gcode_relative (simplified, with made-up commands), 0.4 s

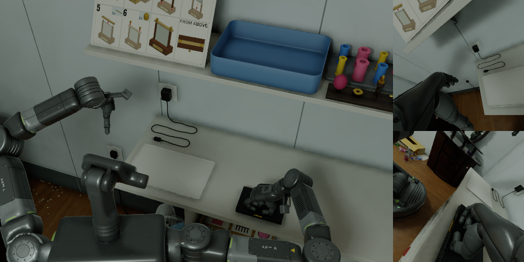R 326 -456 18, 1 0 -100, 38 93 1, 11, tips 18 29 105, 18 65 106, 6 44 74, -10 40 66, -21 39 59. L 501 49 323, 0 0 -100, -100 0 0, 96, tips 15 12 123, 21 -106 124, 4 -106 125, -13 -107 122, -28 -104 102. Camera -554 -212 1255, 73 -2 -69, -3 -100 -1

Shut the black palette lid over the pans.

T1 G91 G1 X-0.2 Y-0.7 Z3.0 A0.0 B0.0 C0.0 S13.9
T1 M100 (thumb) -1.2 -2.8 0.5
T1 M100 (index) -0.8 2.4 2.0
T2 G91 G1 X0.0 Y-0.5 Z0.0
